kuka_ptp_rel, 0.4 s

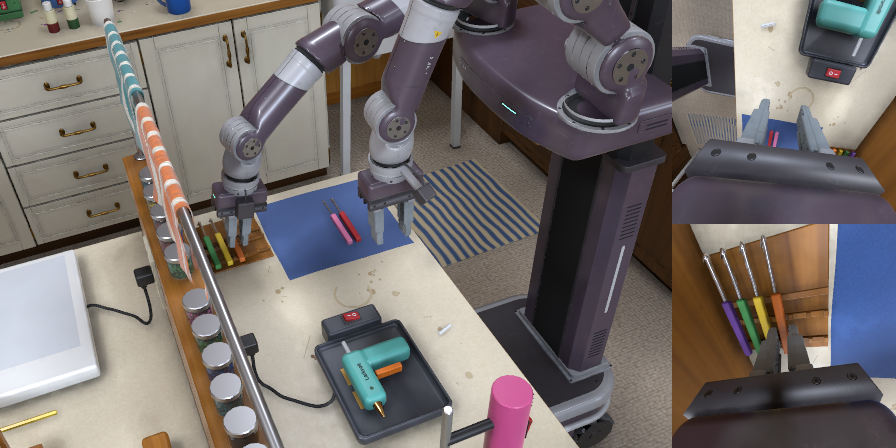R joints -13 92 -4 37 -3 45 -76, 648 -67 838, 17 0 -98, -98 -2 -17, 15. L joints -3 36 12 110 0 23 -86, 429 173 968, -1 0 -100, 100 2 -1, 40. Torso joints 798. Base. Camera 823 1033 1780, -25 -72 -64, -93 36 -4

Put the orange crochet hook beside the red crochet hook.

R: PTP_REL {A1 0.06, A2 2.00, A3 -0.74, A4 -2.08, A5 0.06, A6 0.82, A7 -0.14}
